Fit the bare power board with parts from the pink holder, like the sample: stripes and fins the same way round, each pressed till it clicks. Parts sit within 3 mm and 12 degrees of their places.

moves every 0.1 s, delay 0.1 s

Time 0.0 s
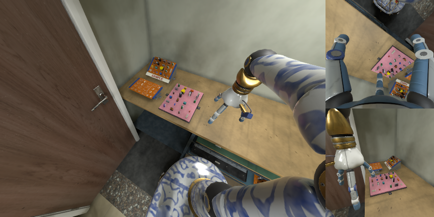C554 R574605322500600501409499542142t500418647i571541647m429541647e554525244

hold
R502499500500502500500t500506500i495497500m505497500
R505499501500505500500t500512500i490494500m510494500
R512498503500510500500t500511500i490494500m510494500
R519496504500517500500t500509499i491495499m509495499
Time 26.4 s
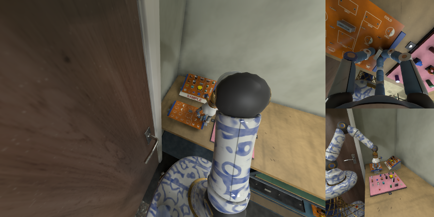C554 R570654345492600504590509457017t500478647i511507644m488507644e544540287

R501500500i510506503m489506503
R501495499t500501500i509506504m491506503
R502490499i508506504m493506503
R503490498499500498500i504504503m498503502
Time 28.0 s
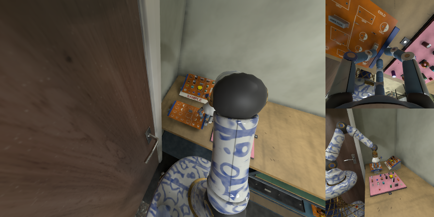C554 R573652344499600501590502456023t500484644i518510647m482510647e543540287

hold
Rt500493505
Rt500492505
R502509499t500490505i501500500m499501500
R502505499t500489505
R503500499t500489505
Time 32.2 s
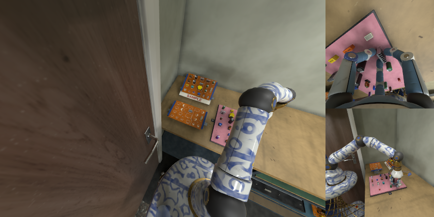C554 R651660342500600500509500400020t500483647i515509647m484509647e582569307

Rt500505500i496497500m504497500
Rt500505500i498498500m504497500
Rt500500499i500500499m505498500
Rt500499499m506497499
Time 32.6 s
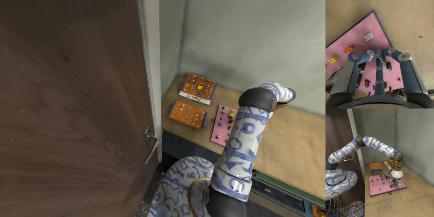C554 R651660342500600500509500400014t500486647i514508648m487507647e582569307

Rm506497499
Rt500502499i496498498m503499498
Rt500506498i492495497m507497496
Rt500509496i488493494m511495493
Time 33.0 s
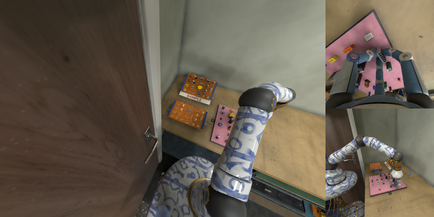C554 R650660342500600500509500400013t500486646i514508647m489506647e582569307

R500499500t500505498i492496496m508496496
R500495500i492496496
R499488500500499500500
R495478501500497500500
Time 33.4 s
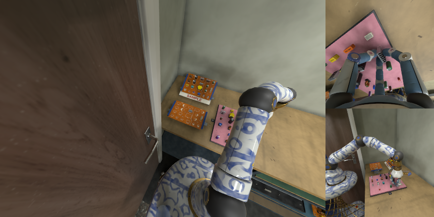C554 R650658342500600500509500400012t500487646i514508647m489506647e582568307

R487471504500494500500
R469473509500487500500
R453479513500481501500
R443488517500476501500
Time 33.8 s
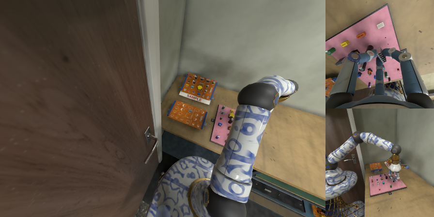C554 R642648344501600500522500403012t500487646i514508647m489506647e576561305

R439495518500472501500t500506498i490496496m509496496
R437499518500469500500t500505498i491496496m508496496
R437499518500467500500i490496495m509496495e467486493
R437499518499466501500t500506497i489495494m510495494
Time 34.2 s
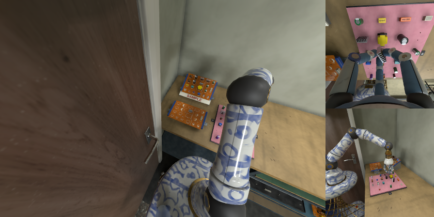C554 R616646351501600501560500420011t500487646i514508647m489506647e562552301

R437500518499466501500i489494494
R438500517500467501500
R438499518501467500500i489495495
R438500518500469500500
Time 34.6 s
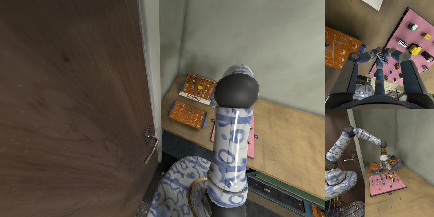C554 R586646360501600500593499463011t500487646i514508646m489505646e548547297

R438500519500471501500
R440501518500474501500i490496496m508496496
R445502516500478501500t500504498i492496496m507497497
R455505513500485501500
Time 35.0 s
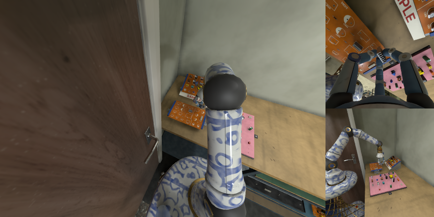C554 R564646366501600500600499497011t500488646i514508647m489506646e541547296

R468508509500491501500
R485509503500496500500
R497509499
R502506498
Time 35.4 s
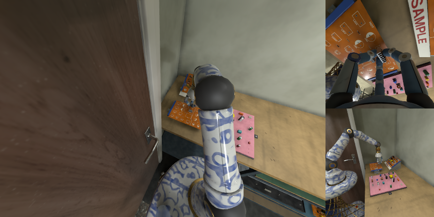C554 R553650369501600500600499509012t500487646i514508647m489506647e537550298

R502503498
hold
hold
hold
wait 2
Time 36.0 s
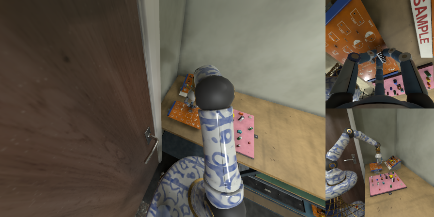C554 R553651368500600500600500508012t500487646i514508647m489506647e537550298

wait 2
R500501499500498500500
R500502499500496500500
R501502498
R501503498
R500503499
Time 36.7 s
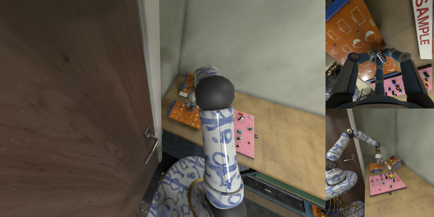C554 R553652368500600500599500512012t500487646i514508647m489506647e537550298

R500503500
hold
hold
hold
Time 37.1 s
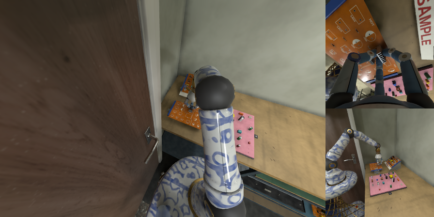C554 R553653368500600500599500512012t500487646i513508647m489506647e537550298

R500501500t500511495i484492491m515494492
R500503500t500519489i474487482m525488482
R500506500t499525484i468483474m532484474
R500508500t499527482i465481470m535482470
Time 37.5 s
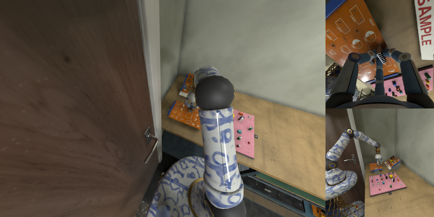C554 R553653368500600500599500512009t500489645i512508646m490506646e537550298

R500510500t499529479i463479465m537480465
R500511500t499531476i461477461m539478460
R501510500i461477462
hold
hold
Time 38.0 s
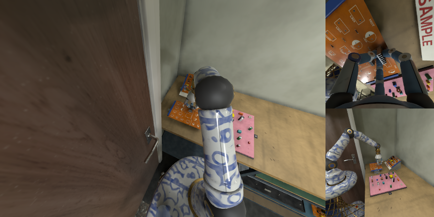C554 R553654368500600500599500512008t500490644i512508645m490506645e537550299

R501505500t500517490i477486485m523487484
R501501500t500500501i499500500m501500500
Rt500499500i500501500m499500500
Rt500499500i501501500m499501500
Rt500499499m499501500
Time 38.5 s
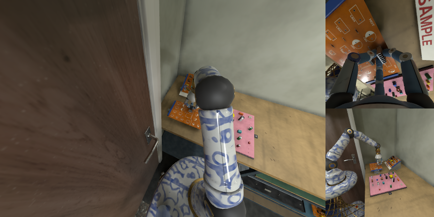C554 R553653368500600500599500512013t500487645i514509646m488506646e537550298

Rt500498499i501501499m499502499
R500501500t500494500i505502500m494505500
R500499500t500492501i506503500m493506500
R500490500t500493502i505502501m493506501
